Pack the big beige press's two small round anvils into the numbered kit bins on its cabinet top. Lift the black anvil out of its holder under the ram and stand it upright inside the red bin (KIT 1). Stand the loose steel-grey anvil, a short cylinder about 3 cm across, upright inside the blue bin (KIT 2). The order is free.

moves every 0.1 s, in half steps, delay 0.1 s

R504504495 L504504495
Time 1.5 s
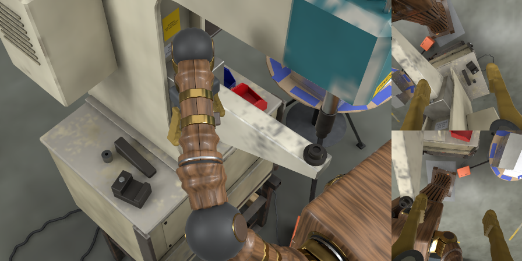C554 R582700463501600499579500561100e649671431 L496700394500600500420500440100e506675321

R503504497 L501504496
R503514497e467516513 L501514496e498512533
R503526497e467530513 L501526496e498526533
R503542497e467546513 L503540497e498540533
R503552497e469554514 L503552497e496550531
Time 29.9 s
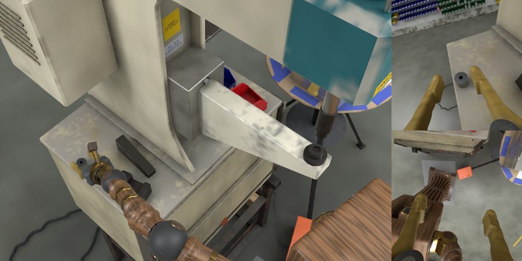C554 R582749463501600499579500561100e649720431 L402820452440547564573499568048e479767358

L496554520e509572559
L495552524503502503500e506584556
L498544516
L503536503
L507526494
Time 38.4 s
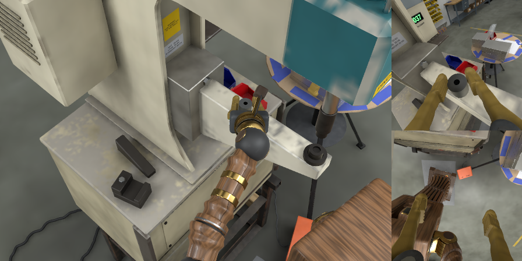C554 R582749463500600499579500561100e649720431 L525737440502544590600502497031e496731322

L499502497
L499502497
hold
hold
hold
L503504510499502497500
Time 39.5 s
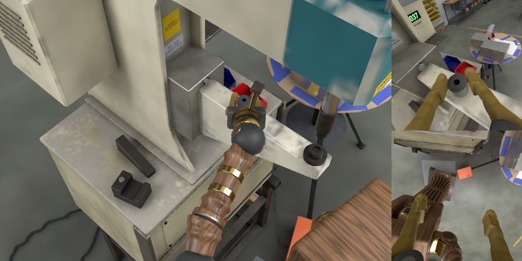C554 R582749464501600499579500561100e649720431 L525740445504545589600500495031e495732325

L504514495
hold
hold
hold
L501506498500500500515
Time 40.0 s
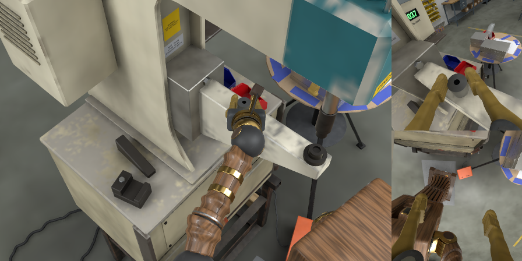C554 R582749463500600499579500561100e649720431 L525741445504545589600500495031e495732325

hold
hold
L503502497
L504500495
L503488488
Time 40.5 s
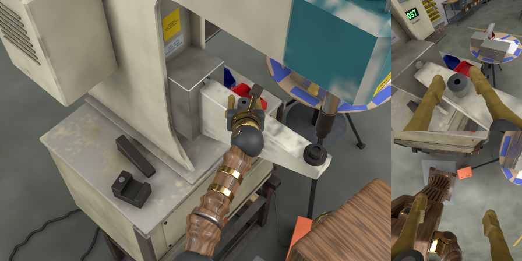C554 R582749463501600499579500561100e649720431 L525742445504545589600500495046e495732325

L502476477
L499462459
L501456438
L500458414
L500468397e474528457
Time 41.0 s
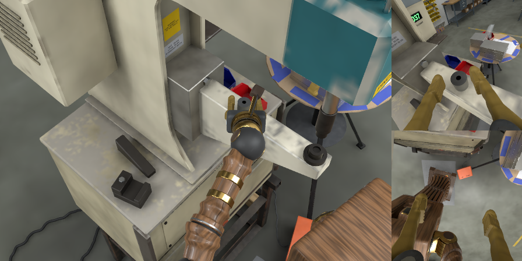C554 R582749463501600499579500561100e649720431 L524735437504545589600500495046e494733319

L499476392e467538459
L498484396498500499500e463544468
L498490413e471538476
L497494430
L501496455
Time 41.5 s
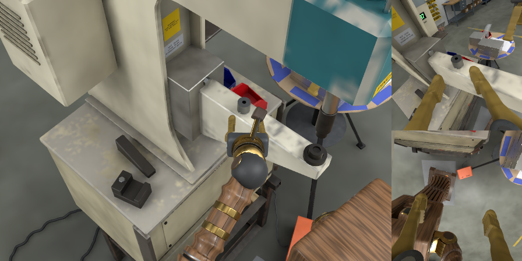C554 R582749463501600499579500561100e649720432 L523731419504545589600500495046e489740310

hold
hold
hold
hold
hold
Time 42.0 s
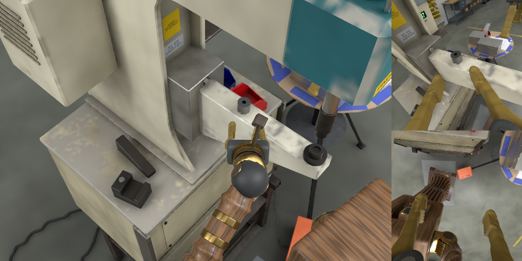C554 R582749463501600499579500561100e649720432 L523731415505546589600500495046e488742307

R484522476494490504460
R466542454488478508460
R450554435485468511462
R445554427486460514500
R450542424492458516500
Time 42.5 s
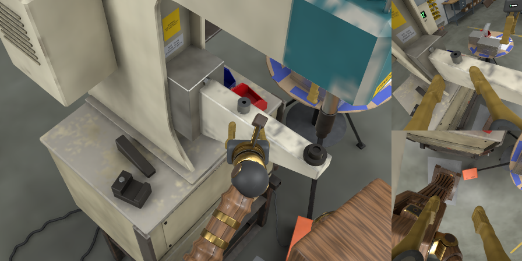C554 R577754457497600493572507569058e648721433 L523731415505546589600500495046e488742307

R459528424497454518500e484510519
R473510427503456520500e496512522
R483496433508458523500e503516529
R491484441511460526500e512518530
R496476445514462529500e515520532
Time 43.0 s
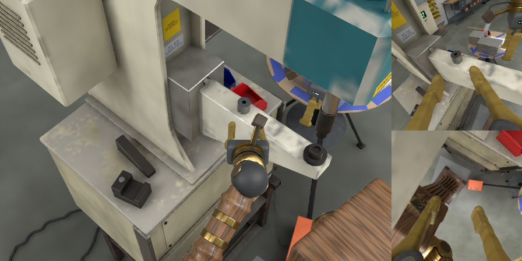C554 R569758442485599492544513589058e651723436 L523731415505546589600500495046e488742307

R503468449516464530500e521520530
R506462451517466533500e522522530
R510456452517468533500e522522530
R513452451517470534500e522524532
R513450449516470536500e518528535
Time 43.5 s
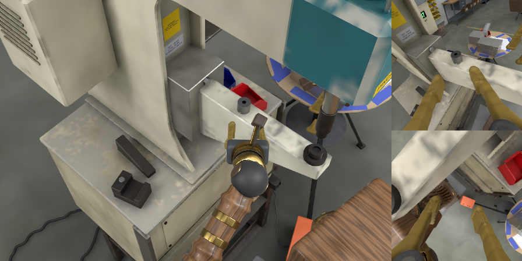C554 R569750432465594498519509598058e660727441 L523731415505546589600500495046e488742307

R514446443515472538500e513532537
R515442435512472541500e511528532
R517438425510476540500e507524526
R517434412508480540500e503512514
R519436402506486535500e494502504
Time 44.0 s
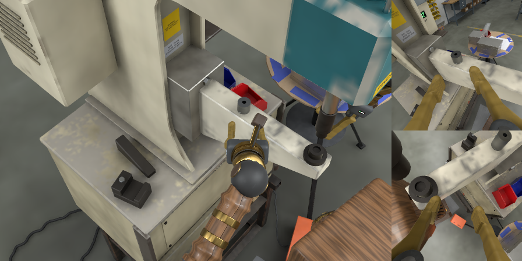C554 R572738420442581498499502600058e665732445 L523731415505546589600500495046e488742307

R518446406502492527500e486492499
R514460420502498518500e481486493
R508478447
hold
R503498488499500502500
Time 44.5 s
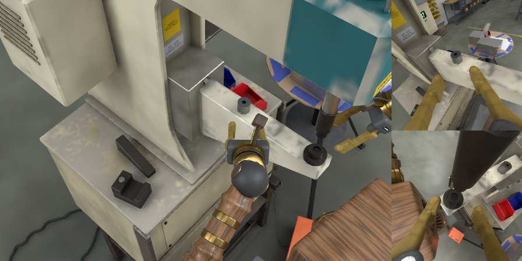C554 R574730406432573498497499600058e664730443 L523731415505546589600500495046e488742307

hold
L503502497
R503502497
hold
hold
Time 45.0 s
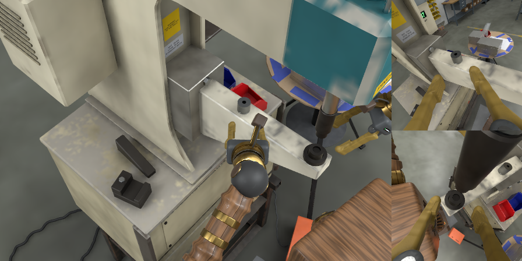C554 R574729405432573498497500600058e664730443 L523731415505546589600500495046e488742307

R503504497
hold
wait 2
R483524495499500502500
R462546494500500504500
R451560494500500506500
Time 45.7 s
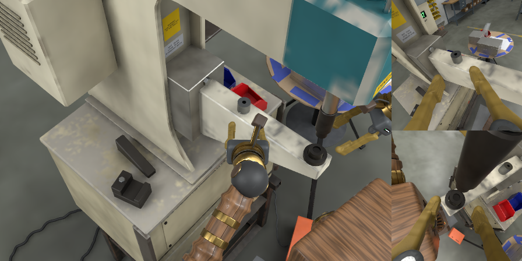C554 R573731405431573498497500600058e664730443 L523731415505546589600500495046e488742307

R453558494
R465548495
R478540496
hold
R498514495
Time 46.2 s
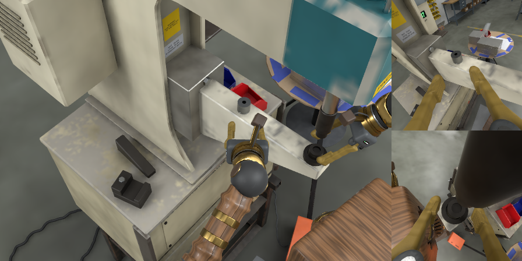C554 R565741405430571498497500600058e662730445 L523731415505546589600500495046e488742307

hold
hold
hold
R501502496500500500460
R501502496500500500460
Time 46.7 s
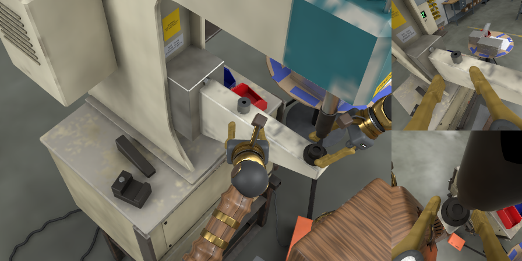C554 R564742405430571498497500600058e662730445 L523731415505546589600500495046e488742307

R501502496500500500460
R501502498500500500460
R503502497500500500490
R503502499500500500490
R503500499500500500490
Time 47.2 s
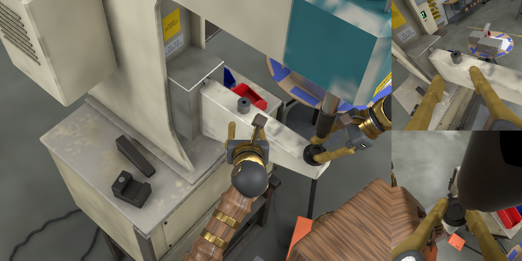C554 R564742405430571498497500600032e662730445 L523731415505546589600500495046e488742307

R501492498
R501480498e480502507
R501470498e477500504
R501466498499500502500e477498504
R501472498
hold
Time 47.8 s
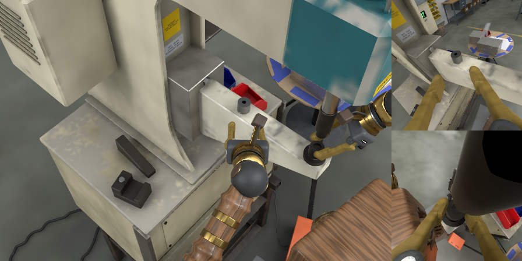C554 R564738405430571498497500600032e661730444 L523731415505546589600500495046e488742307

hold
hold
hold
R515500510502502501500
R528502528502508501500
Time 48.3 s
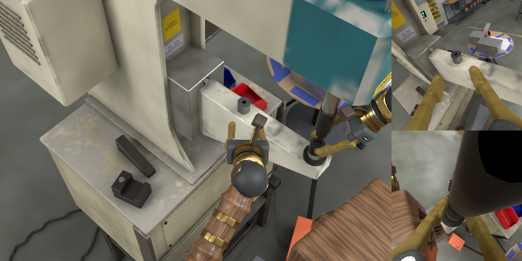C554 R564736405429571497497500600032e660729444 L523731415505546589600500495046e488742307

R527512562501516503500
R516526590501522503500
R498542613501528503500e513538537
R484550623502530501500
R476558626500534500500
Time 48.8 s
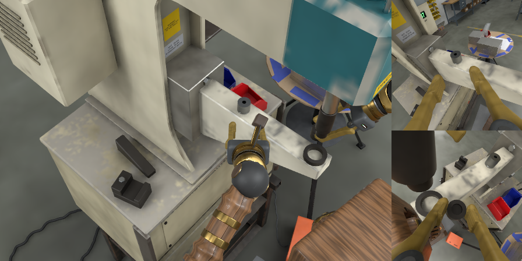C554 R566741423429569508511500599032e667736449 L523731415505546589600500495046e488742307

R472562625500534500500
R472566620502534501500e485526533
R469570617502534501500e477524532
R466576613503534499500e470522531
R464582613501534498500e463518528
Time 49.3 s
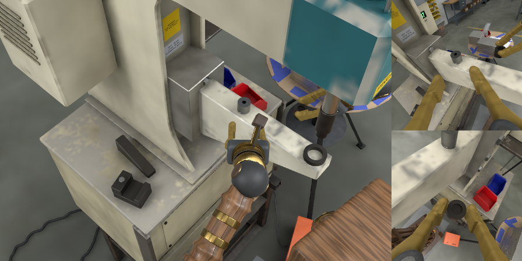C554 R561753446432570523532500595032e667740453 L523731415505546589600500495046e488742307

R461586609501534498500e457514528
R463588606501534498500e450512528
R462590601501536498500e444514527
R466594598501536498500
R466596596500536500500
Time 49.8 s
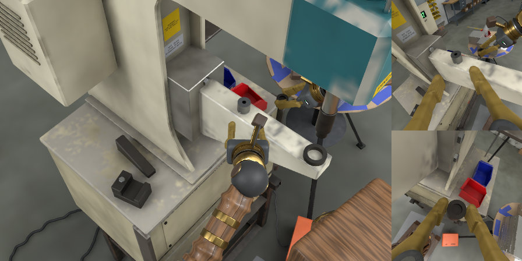C554 R552772470442571539555499583032e660744459 L523731415504546589600500495046e488742307

R468598597500534500500
R471600596500534500500
R473602595502536501500e428530530
R475604591501536503500
R475602591501534503500
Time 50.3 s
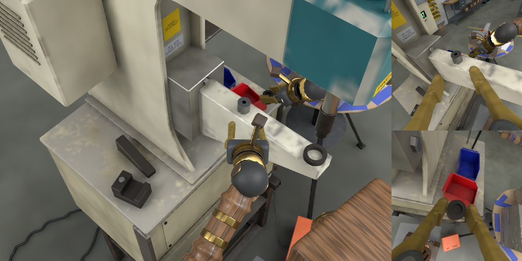C554 R546792490453571552574499568032e649748464 L523731415504546589600500495046e488742307

R472596592501530503500
R471586590501526503500
R471564579501520503500
R473544563502514501500e437536514
R480524539
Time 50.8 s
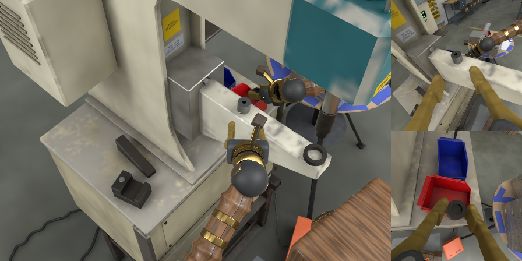C554 R541808508462571559584500554032e638755468 L523731415504546589600500495046e488742307

hold
hold
hold
hold
hold
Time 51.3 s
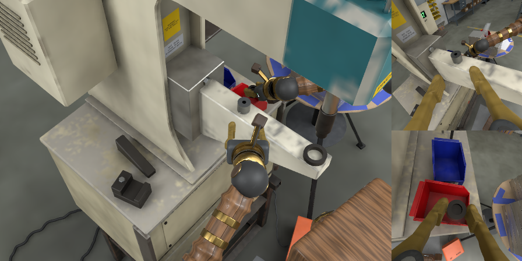C554 R539809511463571560585500553032e635756468 L523731415505546589600500495046e488742307

R492532514496500499500
R482562529494502498500
R473586545496502499500
R469588550502502501500
R475580542
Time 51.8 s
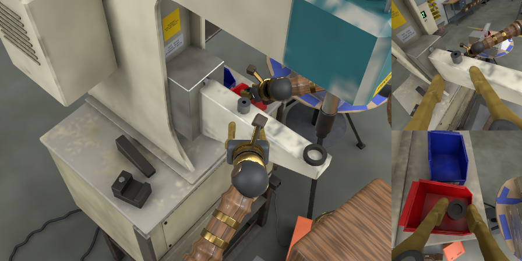C554 R536818516464572559585500552032e631760470 L523731415504546589600500495046e488742307

R482568529505500504500e455556510
R492554514
R498544506
R499534502
R500526500
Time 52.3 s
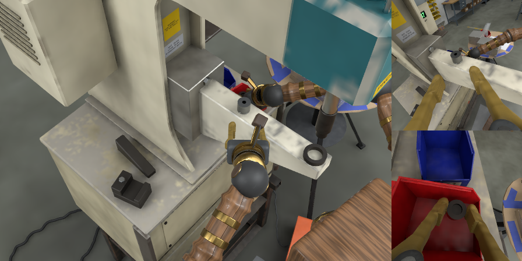C554 R533830522463571560585501552032e625768472 L523731415504546589600500495046e488742307

R503518499
hold
R504504495
hold
hold
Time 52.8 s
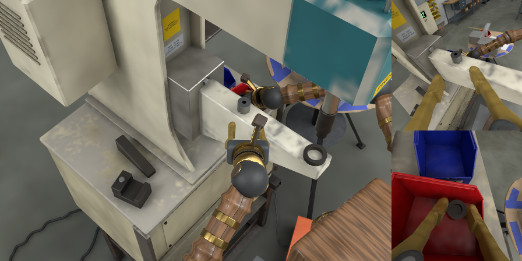C554 R532832522463570560585501552032e625770472 L523731415505546589600500495046e488742307

R503500497
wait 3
R503502497502500501514
hold
hold
R503502497500500500500
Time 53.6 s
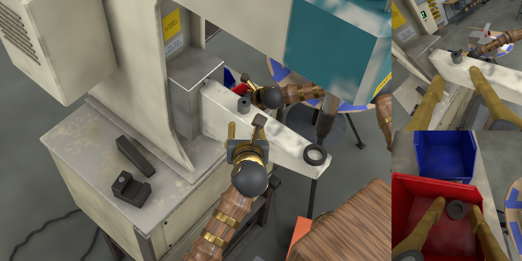C554 R532832522463570561585501552047e625770472 L523731415505546589600500495046e488742307

R503500497
R505486493
R508466490499500497500
R517440474498500495500
R528418455494500493500
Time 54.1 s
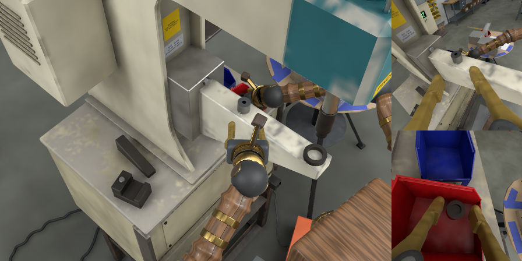C554 R533828521463571560585500552047e626767471 L523731415505546589600500495046e488742307

R535402443495498496500e531450486
R539394440497492497500e542452486
R535400454493482495500e544466492
R528410472488470493500
R520420488484462492500
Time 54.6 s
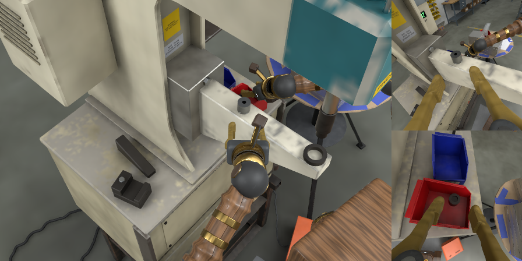C554 R539808512461574554581500559047e636757469 L523731415505546589600500495046e488742307

R516428498481458488500
R514432501481456488500
R513436499482456486500
R513442499484460487500
R512452498485464488500
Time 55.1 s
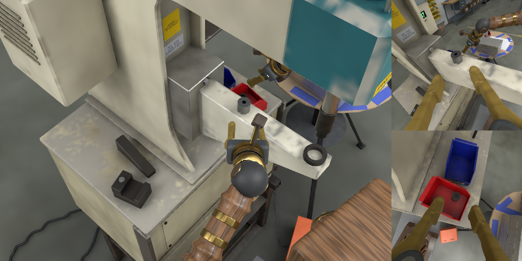C554 R541795512455583534563502578047e640756469 L523731415505546589600500495046e488742307

R510468497488476491500
hold
R504494495499494497500
hold
hold
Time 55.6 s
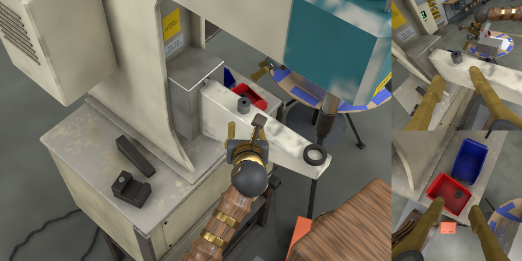C554 R543790512456587523552504585047e638756469 L523731415505546589600500495046e488742307

hold
hold
R501500496502498501500
R499492491504492500500
R498484484510482497500
R492472476516472498500
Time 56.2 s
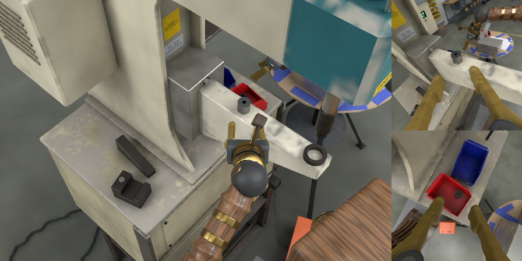C554 R542789512455586523549502587047e638756468 L523731415505546589600500495046e488742307

R488464470521460495500
R487454463527452496500
R485446456533442494500
R482438448537434493500
R481430439544426492500e472470478
